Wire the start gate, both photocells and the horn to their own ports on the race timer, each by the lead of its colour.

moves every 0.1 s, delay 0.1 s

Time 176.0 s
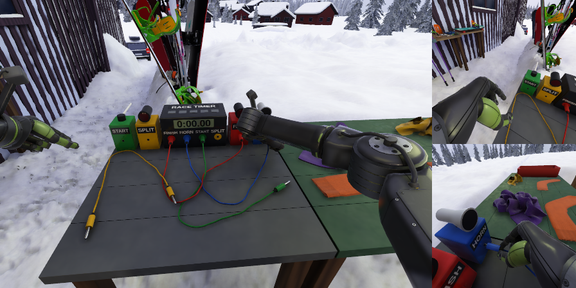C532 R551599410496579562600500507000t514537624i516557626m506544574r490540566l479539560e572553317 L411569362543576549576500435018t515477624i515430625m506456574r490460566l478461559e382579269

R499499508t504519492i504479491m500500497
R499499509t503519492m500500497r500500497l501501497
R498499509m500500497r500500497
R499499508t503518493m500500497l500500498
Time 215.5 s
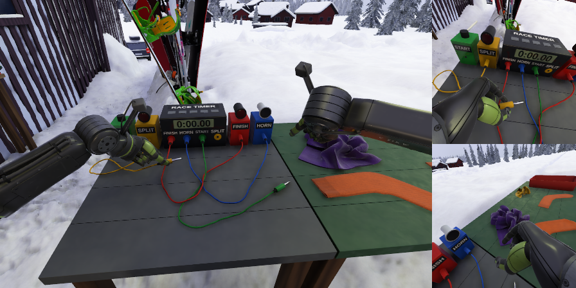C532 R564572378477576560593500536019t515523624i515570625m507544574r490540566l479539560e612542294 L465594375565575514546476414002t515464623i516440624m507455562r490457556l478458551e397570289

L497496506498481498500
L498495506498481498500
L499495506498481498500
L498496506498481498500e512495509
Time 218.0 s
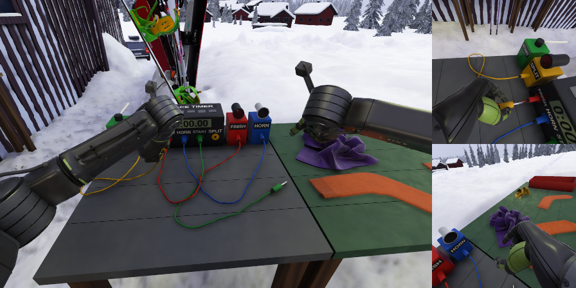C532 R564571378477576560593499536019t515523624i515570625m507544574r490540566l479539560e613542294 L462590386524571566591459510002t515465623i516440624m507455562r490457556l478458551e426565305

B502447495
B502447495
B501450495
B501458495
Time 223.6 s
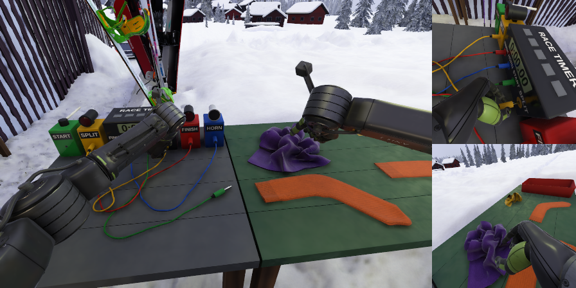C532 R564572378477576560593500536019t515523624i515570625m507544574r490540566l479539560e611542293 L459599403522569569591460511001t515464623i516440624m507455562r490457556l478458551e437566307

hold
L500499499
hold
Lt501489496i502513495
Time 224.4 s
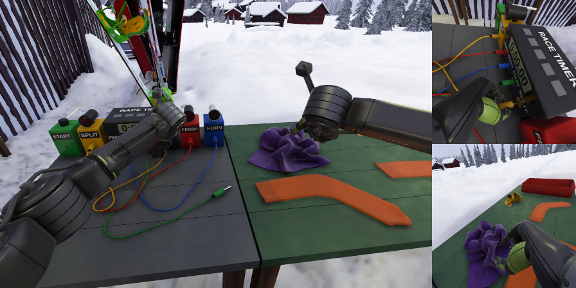C532 R564572378477576560593500536019t515523624i515570625m507544574r490540566l479539560e611542294 L460599403522569569591460511002t515464623i516440625m507455562r490457556l478458551e437566307

L499499501t502486495i502515494
Lt502484494i503518493
L500499502t503482493i504519492
L500499503t503479492i504521491
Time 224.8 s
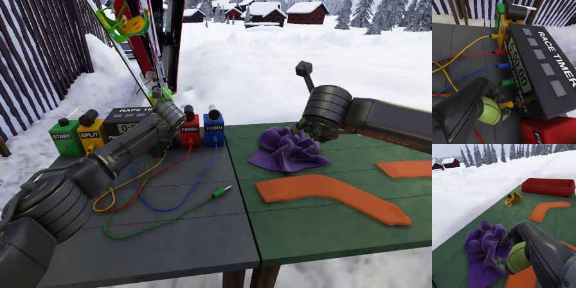C532 R564572378477576560593500536019t515523624i515570625m507544574r490540566l479539560e611542294 L459599404522569569591460511001t515464623i516440624m507455562r490457556l478458551e438566307

L500498503t503478491i503522490
L500498502
L500497502
L501498502t504478491i496520491
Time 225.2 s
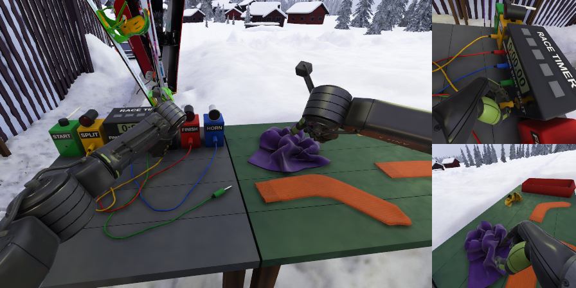C532 R564572378477576560593500536019t515523624i515570625m507544574r490540566l479539560e611542294 L459599405522569569591460512000t514463623i525444624m507455562r490457556l478458551e439565307

hold
Lt506480491
Lt505483492
Lt501485493
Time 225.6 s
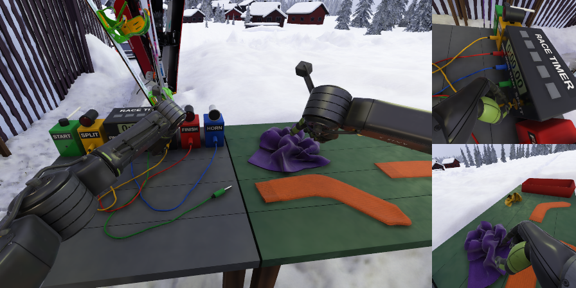C532 R564572378477576560593500536019t515523624i515570625m507544574r490540566l479539560e612542294 L459597406522569569591460511000t517457621i518443624m507455562r490457556l478458551e440564308

Lt501486494i502518492m500500501
L502503498t500493497i501511495m500501503r500501502l501501502
L502503498t498505501i498501499m500501506r500502506l501501503
Lt497513503i496493502m500502508r500501506l501502505
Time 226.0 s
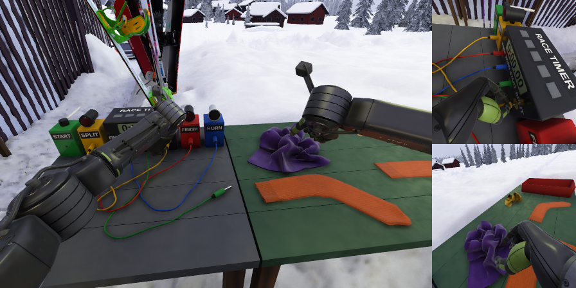C532 R564572379477576560593500536019t515523624i515570625m507544574r490540566l479539560e611542294 L459598406522569569591460511000t518458621i519444624m507456564r490458557l478459552e440564308

Lt497514503i497491502m500501508r500501504
L502503496t497513503i497491502r500500502
L501500493t499505501i498495501r500500502l500500502
L499501483t500501500i499498500m499499502r500500502l500500502
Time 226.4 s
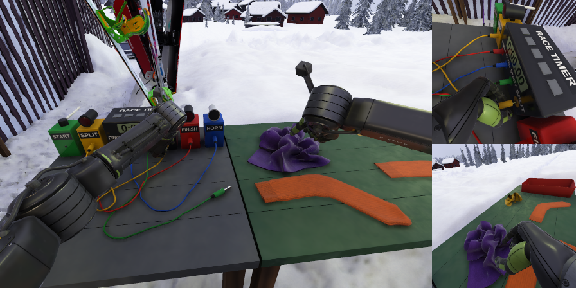C532 R564572378477576560593500536019t515523624i515570625m507544574r490540566l479539560e611542293 L460599405522569569591460511012t515472625i515434626m507457573r490459563l479460556e439565307

L499503476t501491500i501507500r500501503l500501503
L499502484t500492499
L499500495t500494500i501508500
Lt500495500i501508500
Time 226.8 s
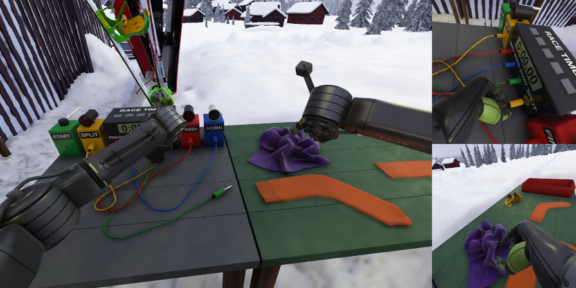C532 R564571378477576560593500536019t515523624i515570625m507544574r490540566l479539560e612542293 L460600398522569569591460511003t515466624i516439626m506456574r490460566l479461559e432569306

Lt500496500i501507500
Lt500495500i501508499
Lt500498500i501504499
L499499501t501491497i502512496m500500499r500500499
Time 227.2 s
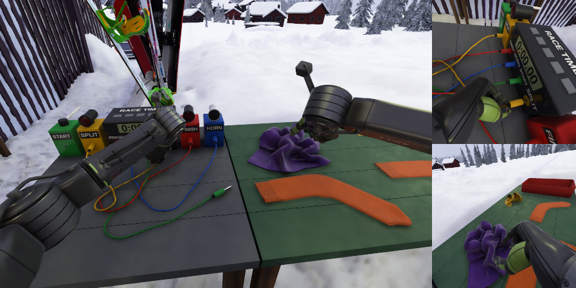C532 R564572378477576560593500536019t515523624i515570625m507544574r490540566l479539560e611542293 L460600398522569569591460511000t515463625i516445627m506456574r490460566l479461559e432569306

L499499503t501482494i503519493m500500497r500500497l501499498
L499498504t502476491i504523490
L499498506t503474490i504524489m501500497r500500497l501500497
L499498508t504474490m501500497r500500497l500500498
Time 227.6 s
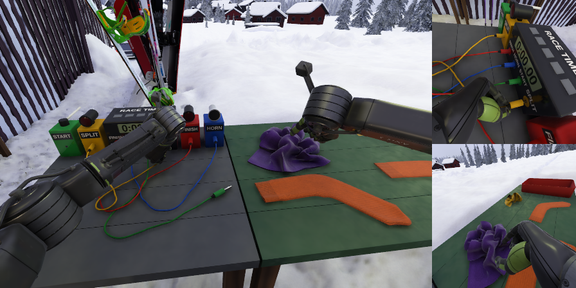C532 R564571378477576560593500536019t515523624i515570625m507544574r490540566l479539560e611542294 L460600399522570568591460512000t514463625i517449625m506456572r490460563l479460557e433568306

L499498508m500500497l500500498
L499498509m500500497r500500497l500500498
L499497509
L499497508m500500497r500500497l500499498
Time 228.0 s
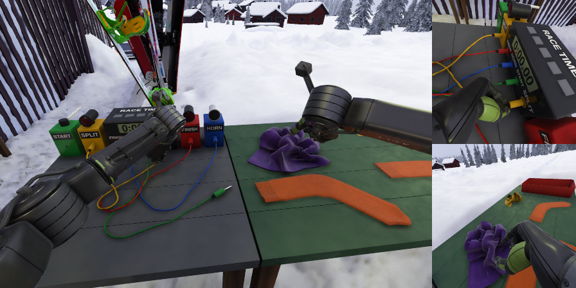C532 R564572379477576560593500536019t515523624i515570625m507544574r490540566l479539560e611542294 L459600402522570568591460512000t513462625i517449625m506456568r491460560l479461555e436568307

L499497507
Lm500500497r500499498l500499498
hold
L500497500m500499498l500499498
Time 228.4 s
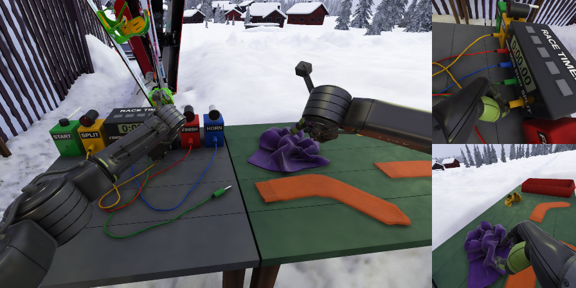C532 R564571379477576560593500536019t515523624i515570625m507544574r490540566l479539560e611542294 L459601403522570568591460512000t512461625i517449625m506456565r491460558l479459552e437567308

L501496496m500499498r499499499
L500496496
L500496497
Lt503478491i503521490r500498499
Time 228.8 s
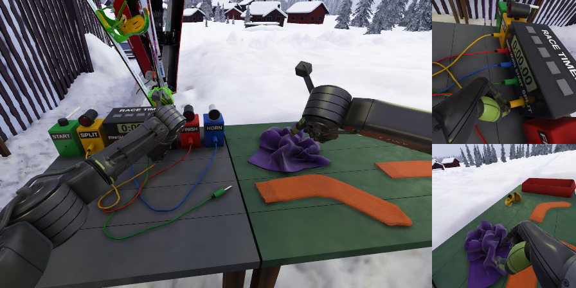C532 R564572378477577560593500536019t515523624i515570625m507544574r490540566l479539560e611542293 L459600401522569569591460512000t514461625i517449626m506455563r490459556l478459551e436568306

Lt503481493i503519492
Lt503477491i503522490
L500497497i504524489
Li504523489
Lt502487495i502513495m500501503r500501502l500501501
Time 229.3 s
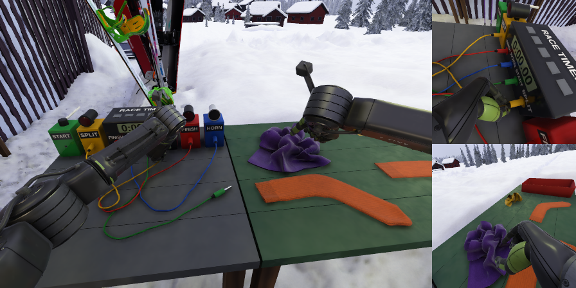C532 R564572378477576560593500536019t515523624i515570625m507544574r490540566l479539560e612542293 L460600401522569569591460511000t514461625i517449626m506455563r490457556l478459551e435568306

L500497498t501504499i499494500m500502507r500501504l501501503
Lt500515500i498482500m500500508r500502509l501502507
Lt501517500i498481499m500499507
Li498484499m500500505r500501505
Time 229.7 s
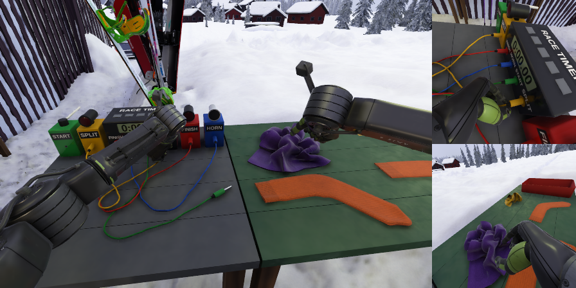C532 R564571378477576560593500536019t515523624i515570625m507544574r490540566l479539560e612542293 L460600401522569569591460511006t515468624i516439626m506456570r490459562l479461556e435568306

L498499499t500505500i499495500r500500502l500500502
L498497497l500500502
L498493494t500499500r500500501
L499488490501502501500i500501500
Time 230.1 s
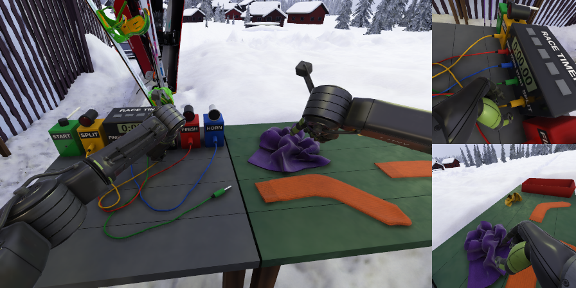C532 R564572378477576560593500536019t515523624i515570625m507544574r490540566l479539560e611542293 L460599401522569569591460511019t515477624i515429626m507457574r490459566l479461559e435568306

L501484485501505502500e482496496
L506483480502511504500e477498495
L511485476502515505500e476499494
L516489473502516506500
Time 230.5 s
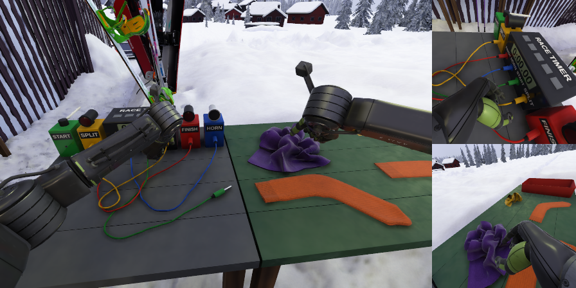C532 R564572378477576560593500536019t515523624i515570625m507544574r490540566l479539560e611542293 L462593394527568568593464499018t515476624i515429625m507457574r490459566l479461560e427567305

L520490470503517507500
L524493468502517507500
L526495467502517506500
L528497467502517506500e492499497
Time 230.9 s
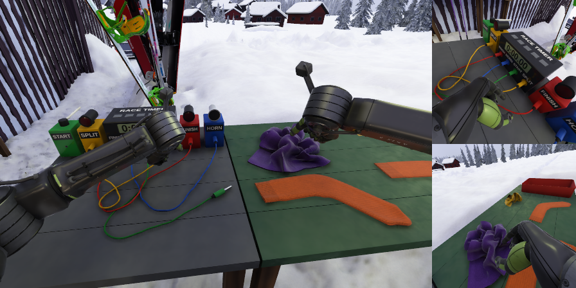C532 R564572378477576560593500536019t515523624i515570625m507544574r490540566l479539560e612542293 L471589381537569562593473475018t515476624i515429625m507457574r490459566l479461560e419568302

L529500466502516507500e495499498
L530502467502516506500e500499500
L531504469502517506500
L529505471503517506500
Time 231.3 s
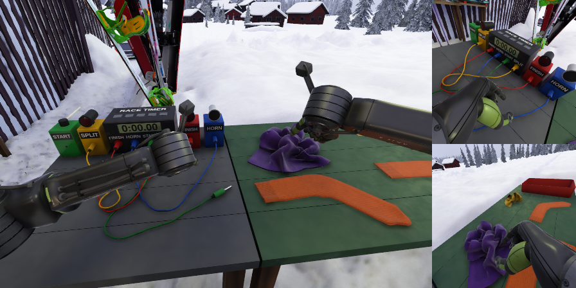C532 R564572378477576560593500536019t515523624i515570625m507544574r490540566l479539560e611542293 L485590366544571554586483452018t515476624i515429625m507457574r490459566l479461560e417568302

L528507473503517506500
L525509477502517507500
L522510481502516507500
L518511487502514505500
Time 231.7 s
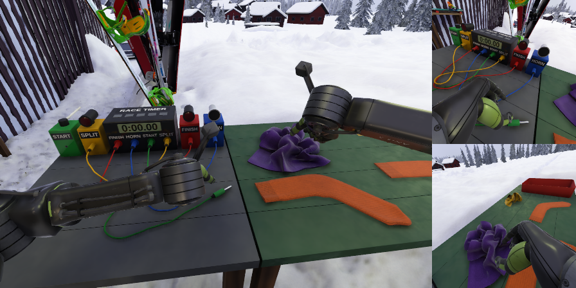C532 R564572378477576560593500536019t515523624i515570625m507544574r490540566l479539560e611542294 L497594355549574545572494431018t515476624i515429625m507457574r490459566l479461560e418569302

L513511491502512504500
L509511496501508503500e500501500
L506510498500505502500
L503505499
